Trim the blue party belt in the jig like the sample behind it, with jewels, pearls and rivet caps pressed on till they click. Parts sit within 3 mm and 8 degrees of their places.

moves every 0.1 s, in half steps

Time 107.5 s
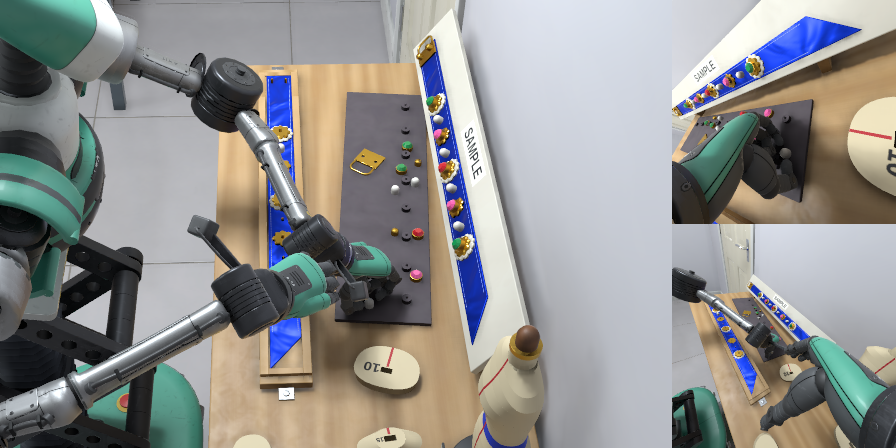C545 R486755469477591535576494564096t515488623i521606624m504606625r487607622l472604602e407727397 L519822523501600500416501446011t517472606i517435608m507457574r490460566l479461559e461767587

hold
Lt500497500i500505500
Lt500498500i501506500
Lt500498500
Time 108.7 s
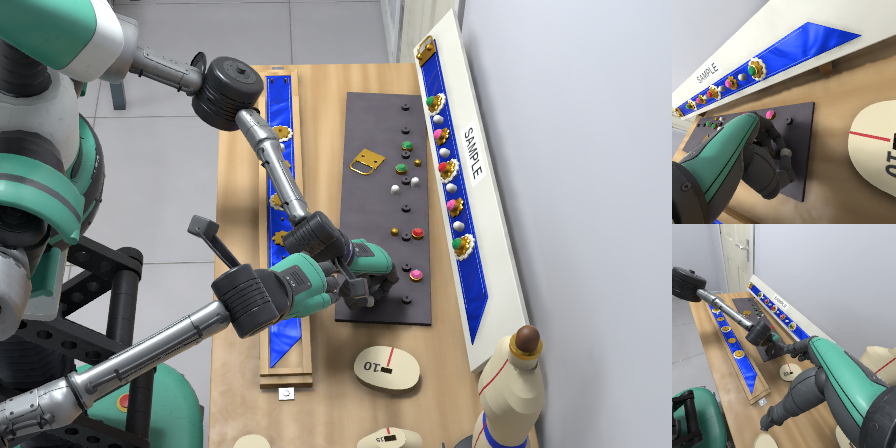C545 R486755469477591535576494564096t515488623i521606624m504606625r487607622l472604602e407727397 L519820522501600500416501446002t518467607i518442609m507456569r490460561l479460556e461767587

L493458504500504500500e509480516
L476446517500506500500i502509495m500500497r500500497l500500498
L456442529500510500500
L435456541500516500500m500500497r500499497l500499498
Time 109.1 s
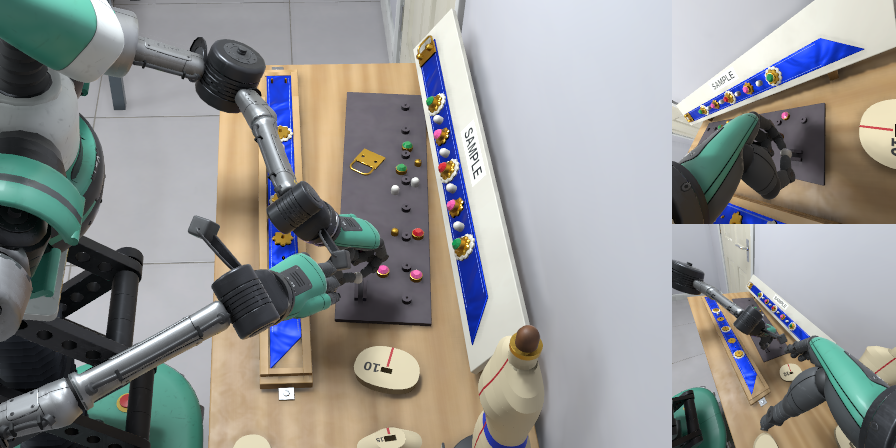C545 R486755469477591535576494564096t515488623i521606624m504606625r487607622l472604602e407727397 L513809527501600500412501452002t518467607i519442609m507456566r491460558l479460553e461763594

L418476550500518500500
L412492556501518502500e467498588
L412498556501518502500m500499498r499499499l500499499e461494584
L419500552501516502500e459496576
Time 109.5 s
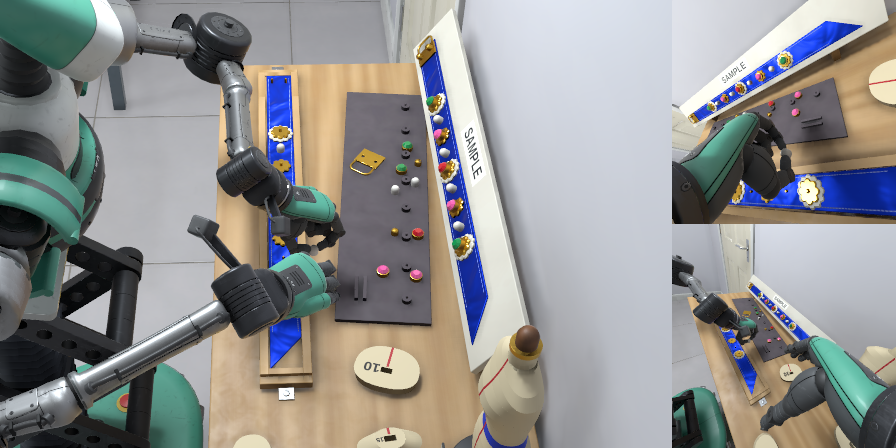C545 R486755469477591535576494564096t515488623i521606624m504606625r487607622l472604602e407727397 L494807539501600500407501464002t518467607i519442609m507456563r490459557l478459552e455763612

L428504545501514502500e460498563
L445510532501510502500m500499500r500498499e467500547
L462514521501506502500
L482518511
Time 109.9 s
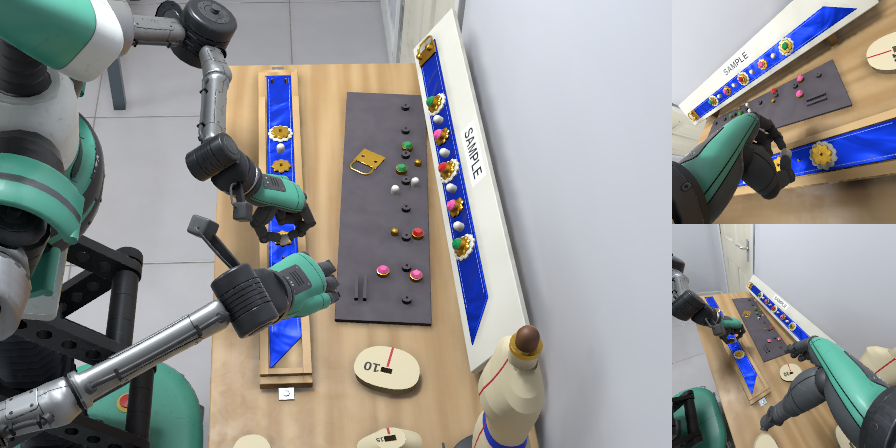C545 R486755469477591535576494564096t515488623i521606624m504606625r487607622l472604602e407727397 L484809545500600500405500470003t518467607i519442609m507455563r490457556l478459551e448763623

L495518504
L500518500
L500514500
hold
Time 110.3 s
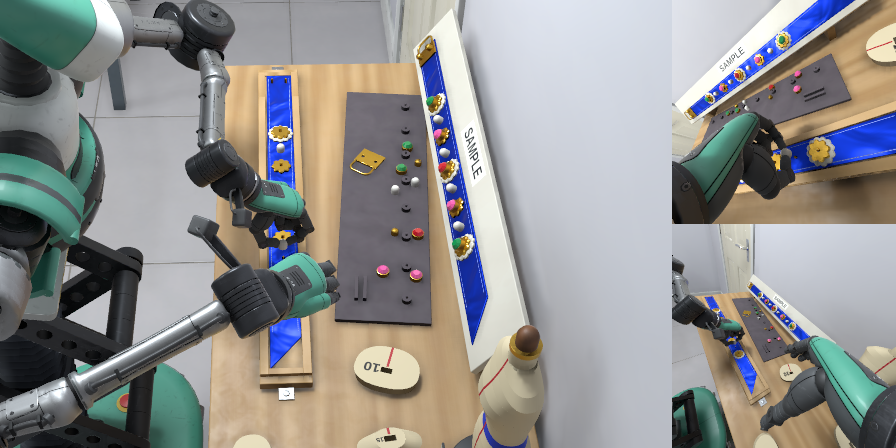C545 R486755469477591535576494564096t515488623i521606624m504606625r487607622l472604602e407727397 L484813545500600500405500470003t518467607i519442609m507455563r490457556l478459551e447764623

hold
L500500500
hold
L500502500
L500514500
L501526502
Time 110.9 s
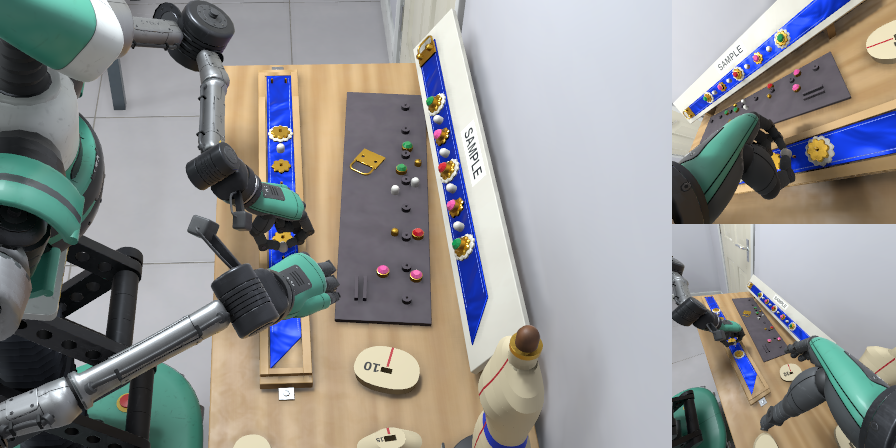C545 R486755469477591535576494564096t515488623i521606624m504606625r487607622l472604602e407727397 L484815545500600500405500470003t518467607i519442609m507455563r490457556l478459551e446764623

L501526502
L500520500
L500516500
L500512500
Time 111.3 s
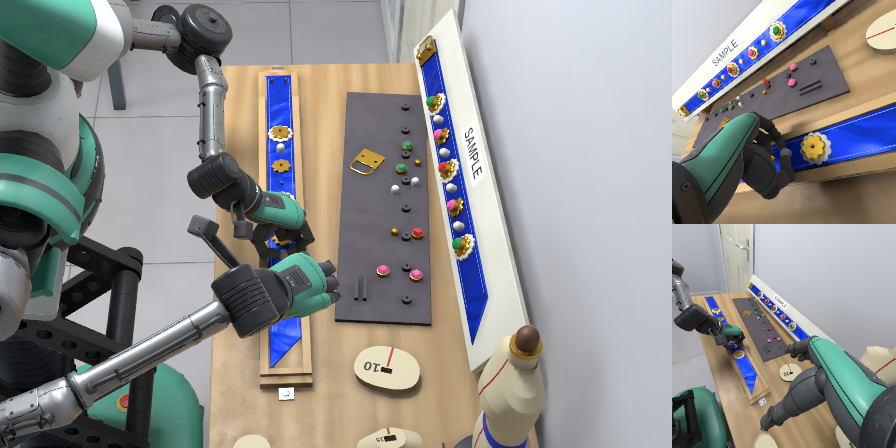C545 R486755469477591535576494564096t515488623i521606624m504606625r487607622l472604602e407727397 L484819545500600500405500470003t518467607i519442609m507455563r490457556l478459551e445766623

L500506500
hold
L498500501
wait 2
L500500500
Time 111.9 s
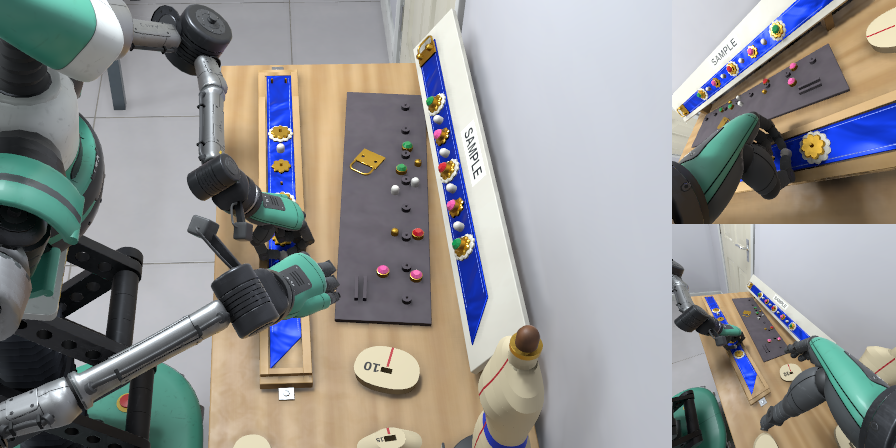C545 R486755469477591535576494564096t515488623i521606624m504606625r487607622l472604602e407727397 L484820545500600500405500470003t518467607i519442609m507455563r490457556l478459551e445767623

L500502500t502486492i503515490m500501501r500501501
L500504500t503478486i505522483l500500501
L500508500t503474482i506525479
L500512500t503473481i506526479r500499500l500500499
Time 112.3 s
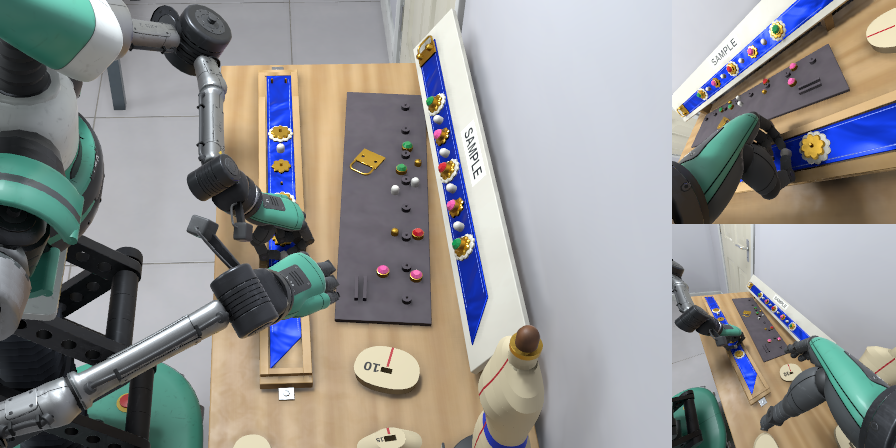C545 R486755469478591535576494564096t515488623i521606624m504606625r487607622l472604602e407727397 L484820545500600500405500470002t518467606i518442608m507456564r490458557l478459552e445767623

L500518500m500499499e502500499
L500524500
L500528500r499500499
L500530500
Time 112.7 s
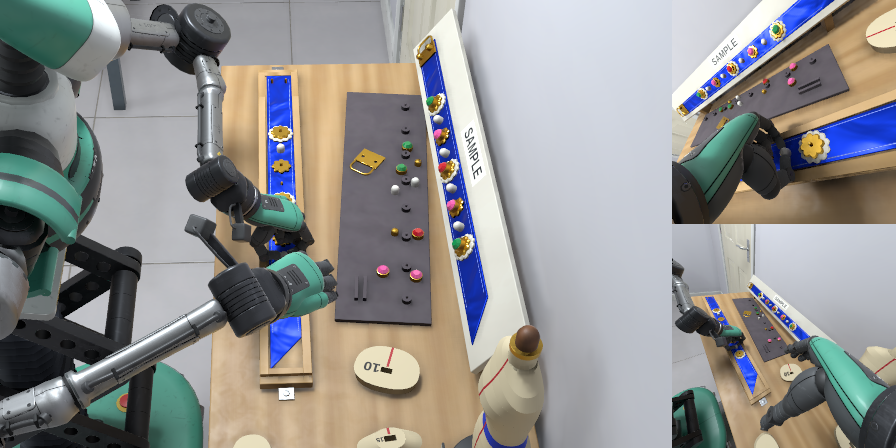C545 R485755469478591535576494564096t515488623i521606624m504606625r487607622l472604602e407727397 L484820545501600499405501470003t518466605i518441608m507455563r490457556l478459551e445766623

L501532502501500504500
hold
L501526502
L501516502
L502508501
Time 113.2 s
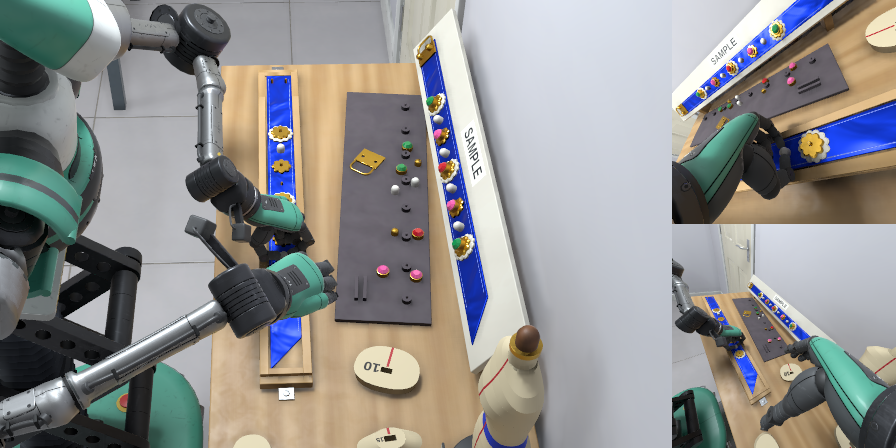C545 R486755469478591535576494564096t515488623i521606624m504606625r487607622l472604602e407727397 L484820545501600499405500470003t518465605i519441607m507455563r489457556l478459551e445766623

L502502501
L501500502
hold
hold
L500502500t502479487i504522486
